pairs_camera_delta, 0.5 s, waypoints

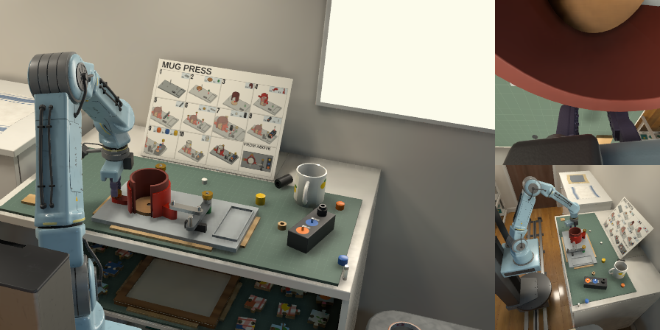R -339 55 1681, -5 88 46, -5 46 -89, 25. Base. Camera 1762, 5 -89 -46

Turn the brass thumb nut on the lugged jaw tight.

position x=+0 y=+0 z=+0 rotation rx=-0.1 ry=+2.0 rz=+1.0 grip=+15
